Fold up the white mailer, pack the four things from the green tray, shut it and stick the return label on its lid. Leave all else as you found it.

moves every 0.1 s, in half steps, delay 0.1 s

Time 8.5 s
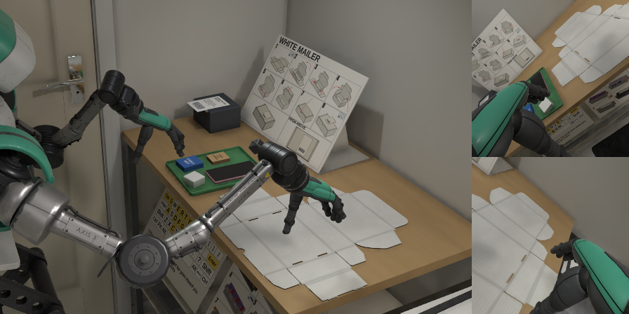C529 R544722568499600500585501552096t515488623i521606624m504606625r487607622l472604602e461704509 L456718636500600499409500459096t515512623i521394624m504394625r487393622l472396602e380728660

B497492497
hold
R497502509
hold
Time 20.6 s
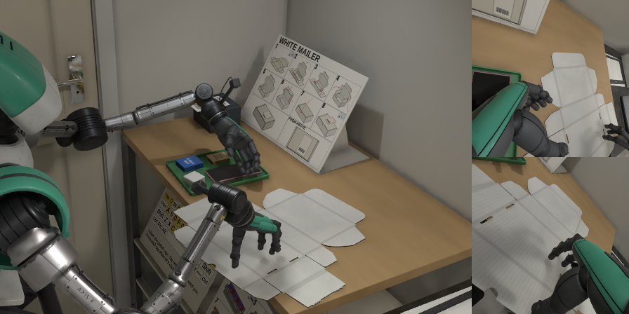C529 R512747576496600495568506573094t515499624i521590625m504625613r488591622l472592608e453743505 L509732660511530405426439472072t515498624i521411625m504411625r487410621l472408608e404719673

Rt500508501i500496501m500498501r500510500l500508496 L498502500500498500500i501500500
Rt501525499i500487500m500493503
Rt500501500i500501500m500496504r500497500l500499501 Li500499500
Rm500493507r500496500
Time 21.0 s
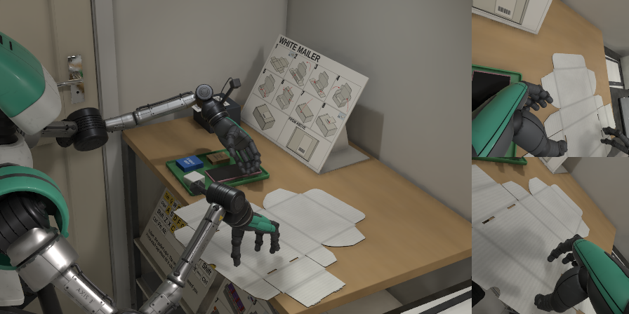C529 R512747576496600495568506573070t515516625i521582626m504620615r488598622l473596607e453743505 L509732660512529405426438472068t515495624i521411625m504412625r487411621l472409609e405719673

Rm500491508r500496500 L498502498
Rm500488508r500497500 L497502496
Rm500487505
Rm500487502
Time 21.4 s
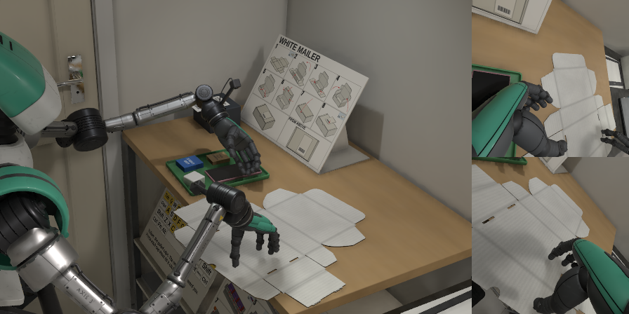C529 R512747576496600495568506573080t515504625i521590625m504608625r488591622l472592608e453743505 L509732660512529405426438472068t515495624i521411625m504412625r487411621l472409609e405719673

Rm500488501
Rm500488500
R498504498t501511500i500494500m500498500
R498516498t502526498i500486500m500497500
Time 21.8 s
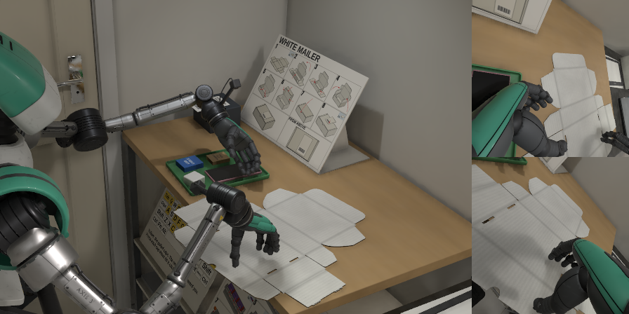C529 R511748576496600495568506573070t515506625i521589625m504594625r488591622l472592608e453743505 L509732660512529405426438472068t515495624i521411625m504412625r487411621l472409609e404719673

R498528498500502500500t500497500i500501500m500496500
R498532498
R496528499501500496500t499484500
R493516497509500482500
